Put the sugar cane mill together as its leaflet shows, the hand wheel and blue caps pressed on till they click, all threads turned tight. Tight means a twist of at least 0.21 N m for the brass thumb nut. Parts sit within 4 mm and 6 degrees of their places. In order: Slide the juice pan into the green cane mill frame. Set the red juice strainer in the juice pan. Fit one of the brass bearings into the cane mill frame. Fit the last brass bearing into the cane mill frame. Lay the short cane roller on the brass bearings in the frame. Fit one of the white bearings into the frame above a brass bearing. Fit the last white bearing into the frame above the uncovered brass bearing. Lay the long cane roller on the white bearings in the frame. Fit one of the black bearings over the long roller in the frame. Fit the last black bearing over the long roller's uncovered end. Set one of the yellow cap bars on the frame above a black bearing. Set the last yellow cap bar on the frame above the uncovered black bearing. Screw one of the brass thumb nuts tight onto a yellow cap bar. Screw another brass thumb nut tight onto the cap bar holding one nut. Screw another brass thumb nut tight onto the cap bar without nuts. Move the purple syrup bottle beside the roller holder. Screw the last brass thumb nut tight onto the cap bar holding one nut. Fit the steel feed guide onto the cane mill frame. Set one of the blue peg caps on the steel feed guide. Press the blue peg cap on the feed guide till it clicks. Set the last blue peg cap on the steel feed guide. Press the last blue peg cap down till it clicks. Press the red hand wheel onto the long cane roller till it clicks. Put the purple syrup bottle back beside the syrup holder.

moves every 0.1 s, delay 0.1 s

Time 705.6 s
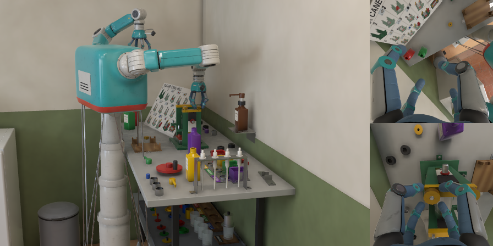C512 R521606864500600501407500536041t500473623i527500623m500527623r473500623e530537793 L437541949500600500547500412038t500525623i563500623m500473623r437500623e379522976

R499499499500443500500e500500500
R499499500500444500500
R499498500501444500500
R499499500501444500500
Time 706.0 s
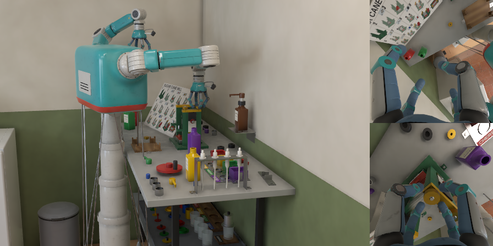C512 R521606864500600501411500455041t500473623i527500623m500527623r473500623e530538793 L437541949500600500547500412038t500525623i563500623m500473623r437500623e379522976

R500499499500443499500e500500500
R500498499500444499500
R499498500500444500500
R499499500500448500500
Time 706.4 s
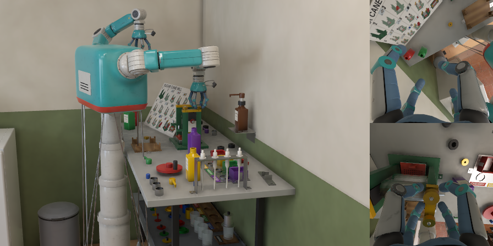C512 R521606864500600501473501404041t500473623i527500623m500527623r473500623e530539793 L437541949500600500547500412038t500525623i563500623m500473623r437500623e379522976

R499499500500466500500
hold
hold
hold
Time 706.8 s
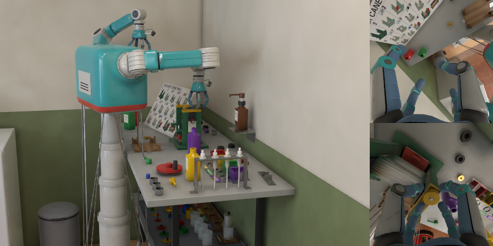C512 R521606864500600501503501400041t500473623i527500623m500527623r473500623e530540793 L437541949500600500547500412038t500525623i563500623m500473623r437500623e379522976

Rt500505500i496500500m500494500r504500500
hold
R500499499500501500500t500505500i496500500r504500500
Rt500505500i496500500m500494500r505500500
R499498499500501500500t500505500i496500500m500494500
